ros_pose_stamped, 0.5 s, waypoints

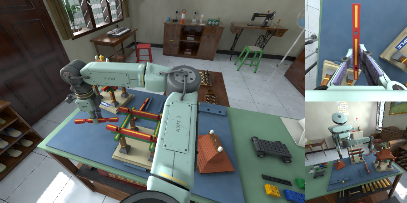R 651 238 106, 1 0 -100, 100 0 1, 15. Base. Camera 240 -5 566, 75 -4 -66, -6 -100 0
pose: {position: {x: 0.6507, y: 0.2382, z: 0.1059}, orientation: {x: 0.708, y: 0.707, z: 0.004, w: 0.000}}
gripper: {position: 0.0151}
base: {forward: 0.0000, left: 0.0000, turn_left: 0.000}

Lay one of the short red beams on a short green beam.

pose: {position: {x: 0.6346, y: 0.1516, z: 0.2317}, orientation: {x: 0.460, y: 0.888, z: -0.001, w: 0.002}}
gripper: {position: 0.0002}
base: {forward: 0.0000, left: 0.0002, turn_left: 0.000}
